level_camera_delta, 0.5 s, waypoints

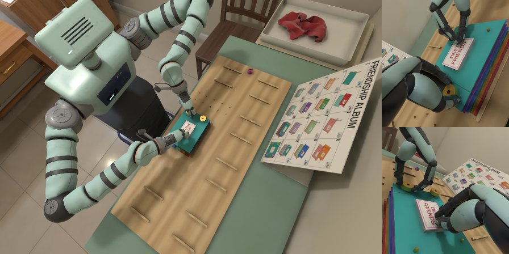R -119 685 240, 26 88 41, 89 -38 25, 0, tips 12 35 104, 19 42 105, 3 40 104. L -98 691 343, 0 100 1, -56 -1 83, 19, tips 15 -24 104, 18 -55 105, 4 -56 105. Base. Camera 1551, -12 93 36, 99 13 0

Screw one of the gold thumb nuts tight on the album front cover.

R500502500500500501500t500502499i499497499m500500500 L501501502500622500485t498488496i499508498m500506498 B500500500
